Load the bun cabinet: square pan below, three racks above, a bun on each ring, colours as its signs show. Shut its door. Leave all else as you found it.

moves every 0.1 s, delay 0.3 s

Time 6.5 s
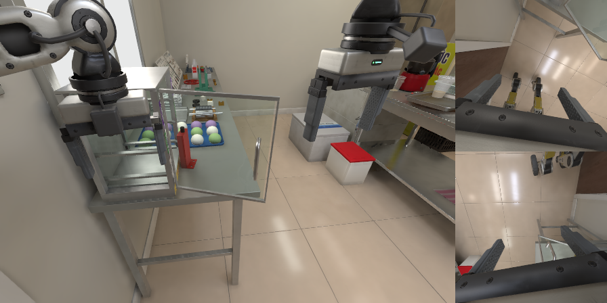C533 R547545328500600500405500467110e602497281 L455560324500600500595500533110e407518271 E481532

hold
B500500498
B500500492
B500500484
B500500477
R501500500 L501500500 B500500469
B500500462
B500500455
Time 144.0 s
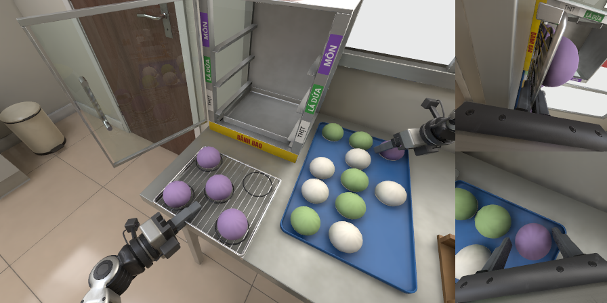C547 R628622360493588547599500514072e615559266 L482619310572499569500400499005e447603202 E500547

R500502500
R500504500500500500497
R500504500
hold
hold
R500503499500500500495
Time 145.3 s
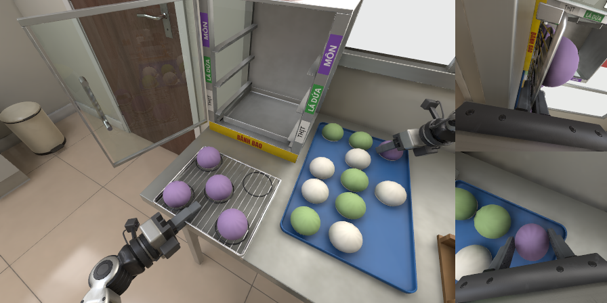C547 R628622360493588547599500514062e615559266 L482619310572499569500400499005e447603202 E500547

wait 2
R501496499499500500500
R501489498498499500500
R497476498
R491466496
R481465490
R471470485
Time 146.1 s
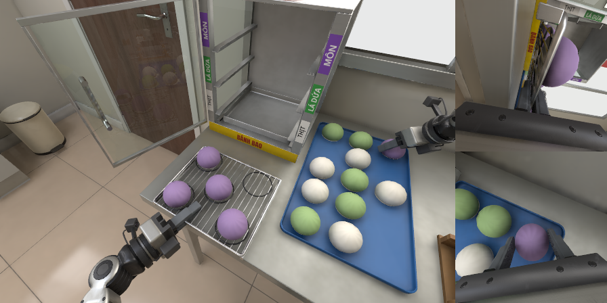C547 R628619360493589546599500515062e615558266 L482619310572499569500400499005e447603202 E500547

R461478480
R454485478
R450492477
R449497478
R448499479
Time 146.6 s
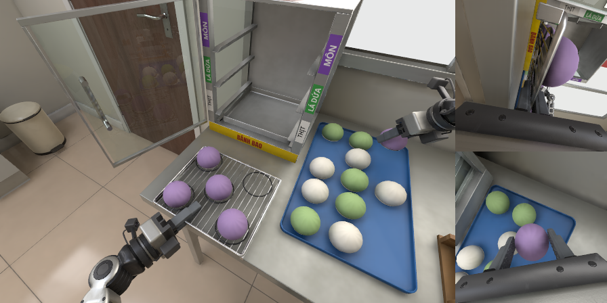C547 R613604353493589546599500515062e622551257 L482619310572499569500400499005e447603202 E500547

R447500480
R447500481e497503507
R447500482
R447499484
R446500484
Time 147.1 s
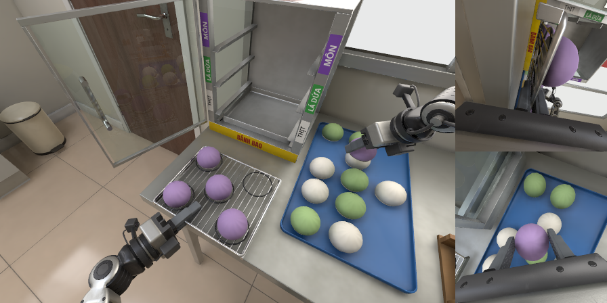C547 R585602341493589546599500515062e624550253 L482619310572499569500400499005e447603202 E500547

R446500486
R446500487
R446500488
R446500489
R446502490
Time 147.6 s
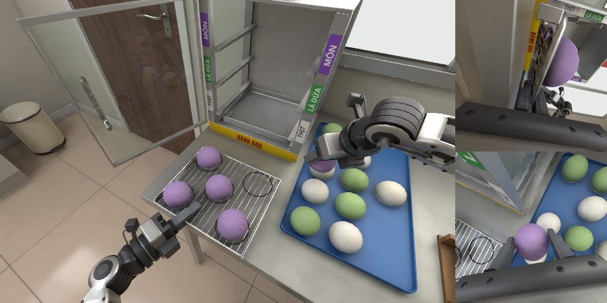C547 R555602333493589546599500515062e618557263 L482619310572499569500400499005e447603202 E500547

R448505492e460515530
R457509494
R468512495
R481513496
R492511498
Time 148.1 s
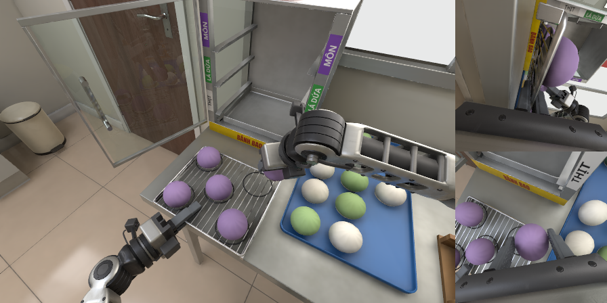C547 R526604328493589546599500515062e599567279 L482619310572499569500400499005e447603202 E500547

R498506500
R500502500
hold
hold
R500503500
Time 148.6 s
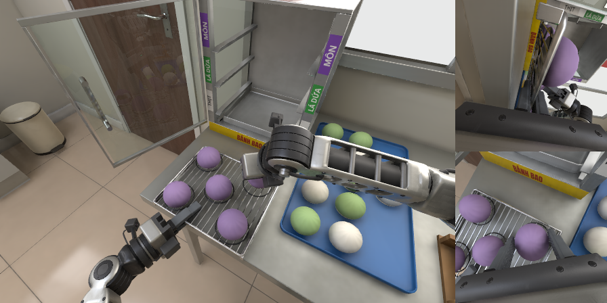C547 R519609327493589546599500515062e592572283 L482619310572499569500400499005e447603202 E500547

R500507500
R501512501501501500500
R501515501
R500513500
R500508500501500500517
R500504500
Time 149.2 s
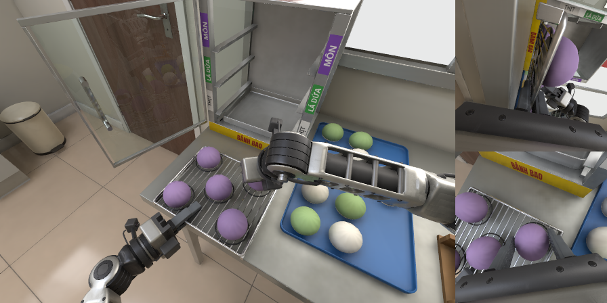C547 R519613327493588546599500514062e592573282 L482619310572499569500400499005e447603202 E500547

hold
hold
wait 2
R500492500
R501484500499500499500
R505474498498501499500
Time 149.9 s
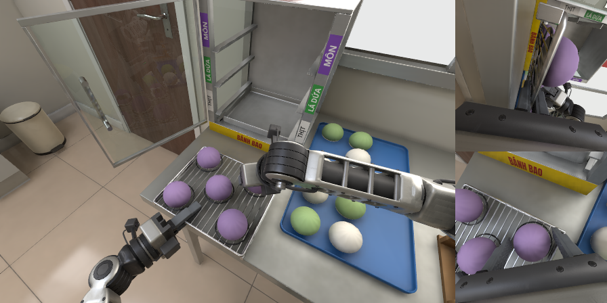C547 R519616327493588547599500514079e592575280 L482619310572500569500400499005e447603202 E500547

R512467494496501500500
R523466490493502500500
R532470486490503499500
R539479483487504499500 L501493501
R545488481485504499500 L501486503
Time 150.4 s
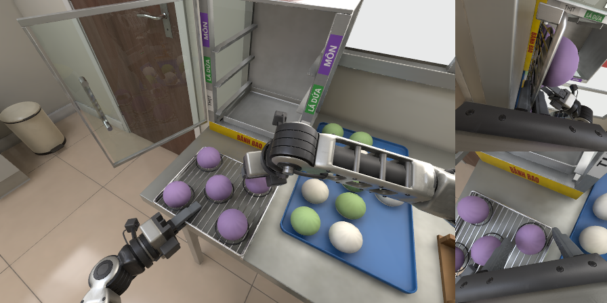C547 R522606326494589544599500513079e593570282 L482619310572500569500400499005e447603202 E500547

R549495479484504499500 L502476506
R550499478484505498500 L502467508
R547500479485505498500 L503458510
R542500482486504499500 L504453511
R532500486490503499500 L504451513e499505515
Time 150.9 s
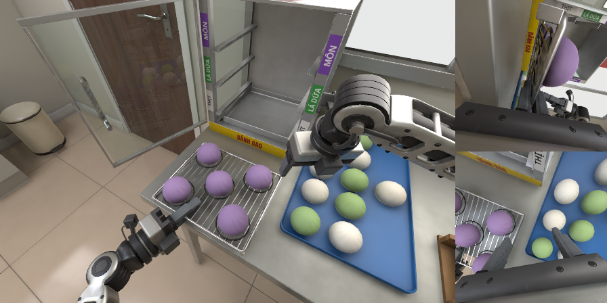C547 R544596317498598522600501506079e608561274 L483614312572500569500400499005e446603202 E500547

R520500491494502499500 L504451512502500497500e503506519
R510500496 L504450512e505507524
R503500499498500500500 L504450512e507508529
R500500500499500500500 L504449513e508507534
L504450513e509505538
